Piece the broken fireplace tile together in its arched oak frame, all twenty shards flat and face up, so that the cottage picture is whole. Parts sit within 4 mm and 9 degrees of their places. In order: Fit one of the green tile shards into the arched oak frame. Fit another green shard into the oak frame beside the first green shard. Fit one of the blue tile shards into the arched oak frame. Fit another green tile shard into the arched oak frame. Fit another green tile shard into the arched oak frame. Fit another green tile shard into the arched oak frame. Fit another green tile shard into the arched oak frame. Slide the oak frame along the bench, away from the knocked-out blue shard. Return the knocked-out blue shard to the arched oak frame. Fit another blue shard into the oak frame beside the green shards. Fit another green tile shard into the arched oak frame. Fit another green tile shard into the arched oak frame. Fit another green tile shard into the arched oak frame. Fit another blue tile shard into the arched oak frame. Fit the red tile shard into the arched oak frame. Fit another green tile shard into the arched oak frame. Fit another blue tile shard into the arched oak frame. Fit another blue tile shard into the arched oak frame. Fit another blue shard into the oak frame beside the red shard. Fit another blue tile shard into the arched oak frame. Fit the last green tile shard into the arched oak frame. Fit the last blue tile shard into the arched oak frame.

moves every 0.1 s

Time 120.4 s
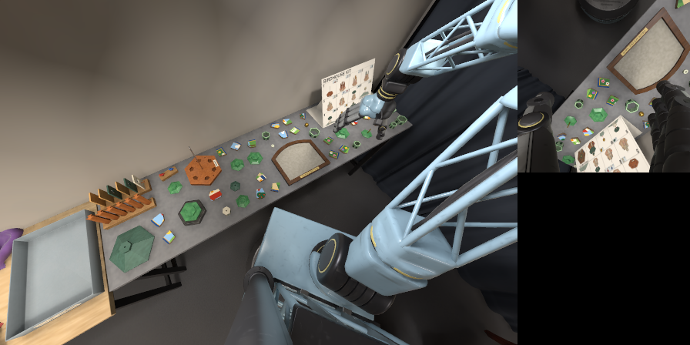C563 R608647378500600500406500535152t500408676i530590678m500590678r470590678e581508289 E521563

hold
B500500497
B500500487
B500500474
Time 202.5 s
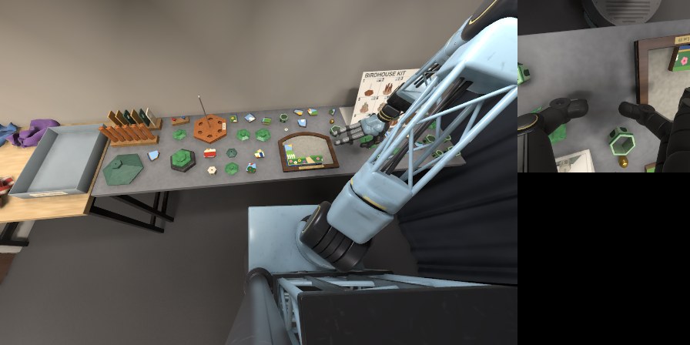C563 R628681385480598491402481510043t500466658i530621660m500532660r470625657e598526329 E498563

R568499523503502499500
R568500523503502499500e530526510
R568502523503503499500
R567504523
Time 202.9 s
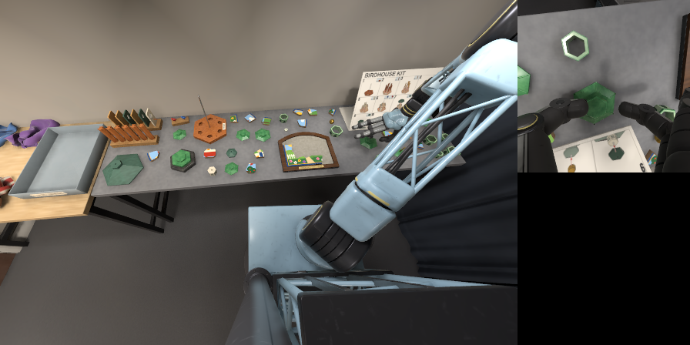C563 R656681395480598495403481513043t500466658i530622660m500532660r470625657e611537333 E498563

R568505523503502499500
R567506523503502499500
R567506523503503498500
R564507522
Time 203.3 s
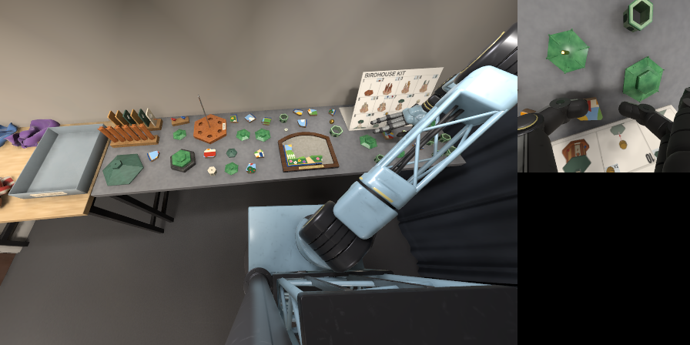C563 R684683404480598499403481515043t500466658i530622660m500532660r470625657e626554337 E498563

R560508522503502498500
R555509520503502499500
R550509518503502499500
R538510514502502499500
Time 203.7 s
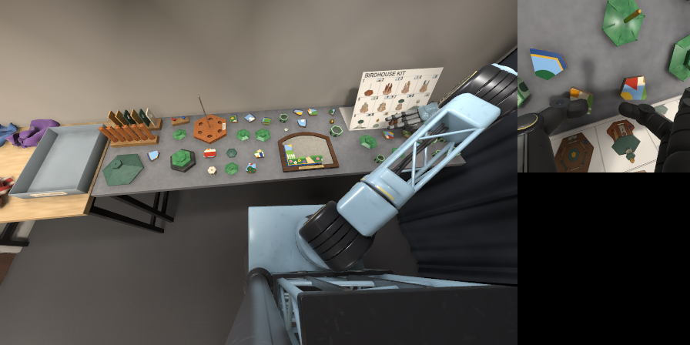C563 R707686412481598502403481517043t500466658i530622660m500532660r470625657e638577340 E498563

R523510509
R509507504
R502503502
R500500501501500499500
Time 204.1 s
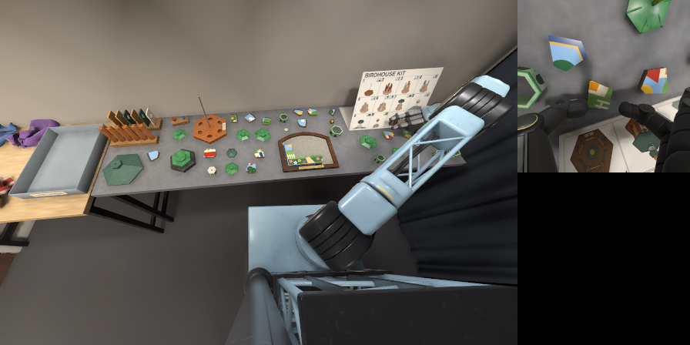C563 R713689414481598503403481518043t500466658i530622660m500532660r470625657e642586341 E498563

hold
hold
R499504499
R499510497
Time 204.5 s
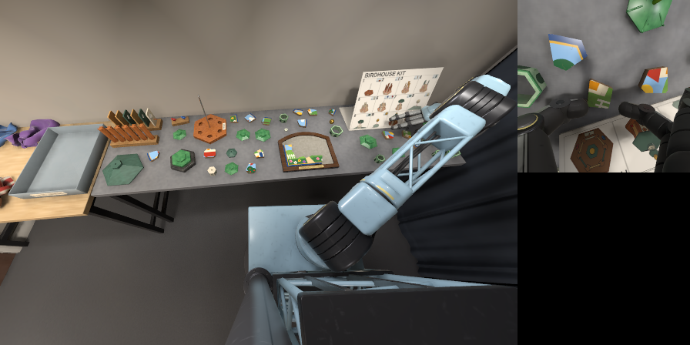C563 R713689414482598503403482518043t500466658i530622660m500532660r470625657e642585341 E498563

R499515497e499504503
R500515498
R499512500
R500509500
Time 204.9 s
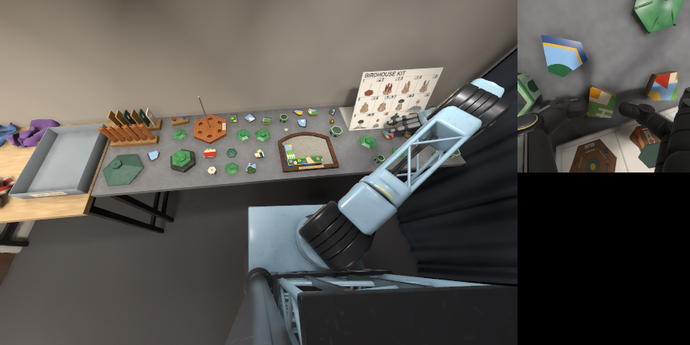C563 R713695413482598503403481518043t500466658i530622660m500532660r470625657e642587342 E498563

R500505500
hold
hold
R499500499
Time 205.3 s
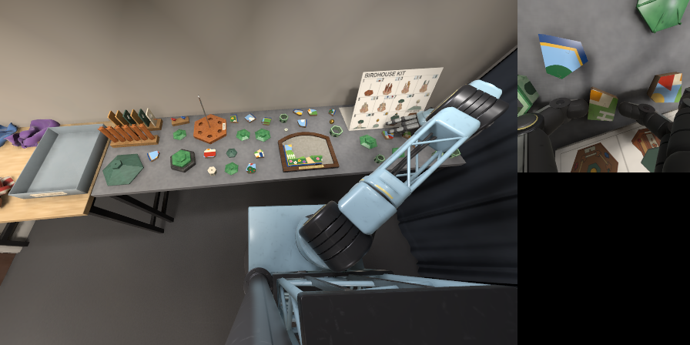C563 R713697414482598503403482518043t500466658i530622660m500532660r470625657e642588342 E498563

hold
hold
hold
Rt500505500i500503497m500496500
Rt500508500m500493500
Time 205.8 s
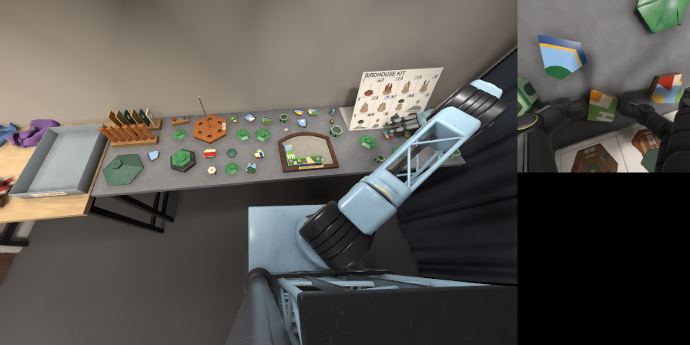C563 R713697413482598503403482518042t500467658i530621660m500531660r470625657e642588342 E498563

Rt500511500m500490500
Rt500500499m500499500
R499501499t500500498i500502498m500496497r500497503
Rt500500498i500498502m500495497r500493506
